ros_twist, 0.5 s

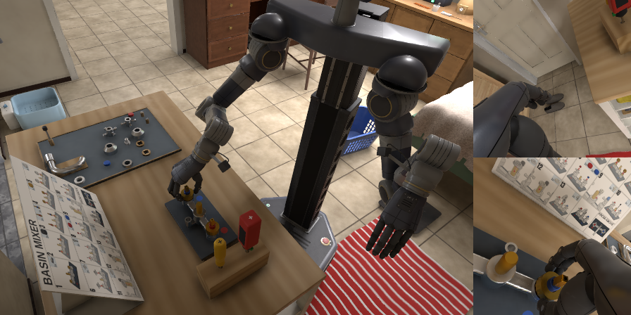R 515 -175 909, 0 0 -100, 91 -42 0, 37, tips 14 20 124, 24 72 125, 6 73 126, -10 43 56, -22 42 51. L 347 351 1016, 0 0 -100, -100 0 0, 96, tips 15 12 123, 21 -106 124, 4 -106 125, -13 -107 122, -28 -104 102. Base. Camera 937 320 1693, -58 -43 -70, -62 78 4

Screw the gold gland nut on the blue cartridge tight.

right_twist: {linear: {x: -0.001, y: -0.001, z: -0.002}, angular: {x: 0.01, y: 0.02, z: 1.99}}
right_gripper: {position: 0.042}
right_thumb: {thumb_x: 0.002, thumb_y: 0.000, thumb_z: 0.000}
right_index: {index_x: 0.000, index_y: 0.002, index_z: 0.000}
right_middle: {middle_x: 0.000, middle_y: 0.002, middle_z: 0.000}
right_ring: {ring_x: 0.000, ring_y: -0.003, ring_z: 0.010}
right_little: {little_x: 0.000, little_y: -0.004, little_z: 0.009}
left_twist: {linear: {x: 0.000, y: -0.001, z: 0.000}, angular: {x: 0.00, y: 0.00, z: 0.00}}
left_gripper: {position: 0.096}
left_thumb: {thumb_x: 0.000, thumb_y: 0.000, thumb_z: 0.000}
left_index: {index_x: 0.000, index_y: 0.000, index_z: 0.000}
left_middle: {middle_x: 0.000, middle_y: 0.000, middle_z: 0.000}
left_ring: {ring_x: 0.000, ring_y: 0.000, ring_z: 0.000}
left_little: {little_x: 0.000, little_y: 0.000, little_z: 0.000}
cmd_vel: {linear: {x: 0.000, y: 0.000}, angular: {z: 0.000}}
